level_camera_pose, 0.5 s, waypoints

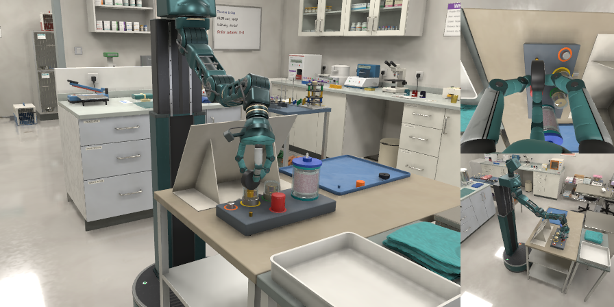R 74 349 1066, -1 100 1, -5 -1 100, 17, tips 0 -16 151, 16 9 152, -14 8 151. Base. Camera 508, 0 26 97, 100 -1 0
R518587516499600501495499600017t500500500i500500500m500500500 B500500500

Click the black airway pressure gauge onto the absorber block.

R519596517499600500495500600013t501525485i470478475m527485481
